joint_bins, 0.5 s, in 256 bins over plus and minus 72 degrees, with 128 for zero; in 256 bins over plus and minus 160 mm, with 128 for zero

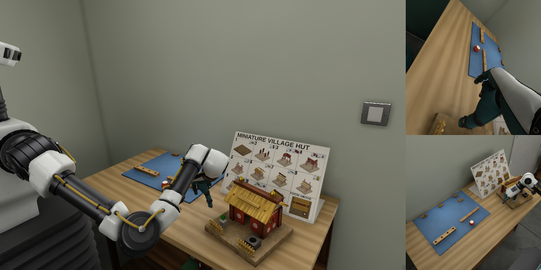R joints 20 53 101 86 -87 -58, 465 -380 113, 13 -2 -99, 34 94 3, 58, tips 15 -3 124, 15 96 125, 6 43 74, -10 40 66, -21 39 60. Torso joints 322. Base. Camera -195 -898 665, 75 57 -33, 59 -81 -5

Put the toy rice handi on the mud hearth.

146 85 126 93 100 149 155 128 128 128 128 128 128 128 128 128 128 128 128 128 128 128 128 128 128 128
